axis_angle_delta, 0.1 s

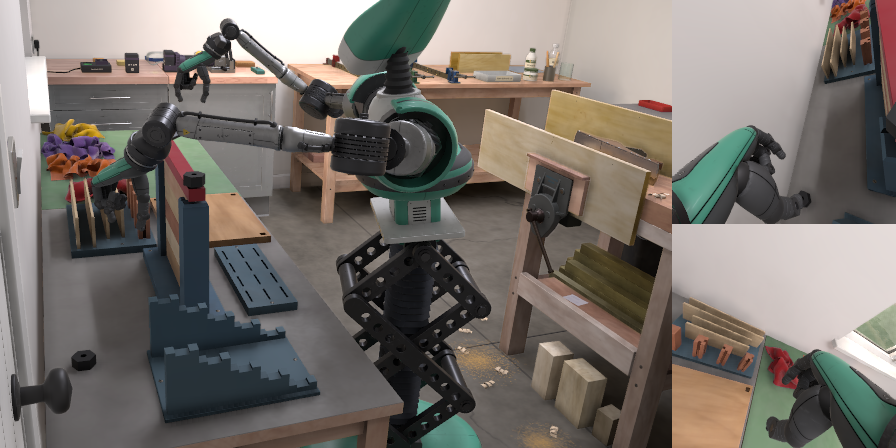R 571 -407 333, 0 3 -100, 100 2 0, 31, tips 15 15 124, 15 78 125, 7 43 74, -10 40 66, -22 39 59. L 596 392 266, 0 1 -100, -86 51 1, 34, tips 15 -13 124, 15 -81 125, 6 -43 74, -10 -40 66, -22 -39 59. Base. Camera 330 1589 737, -9 -93 -36, -100 7 6

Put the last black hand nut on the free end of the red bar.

right position: 0.0 0.0 0.0; gripper: 3.1; thumb: 0.0 -0.1 0.0; index: 0.0 0.0 0.0; middle: 0.0 0.0 0.0; ring: 0.0 0.0 0.0; little: 0.0 0.0 0.0
left position: 1.2 1.0 -2.2; rotation: 0.02 -0.07 1.00 9.5; gripper: 3.4; thumb: 0.1 0.0 0.0; index: 0.0 0.0 0.0; middle: 0.0 0.0 0.0; ring: 0.0 0.0 -0.1; little: 0.0 0.0 0.0
base: 0.0 0.0 0.0
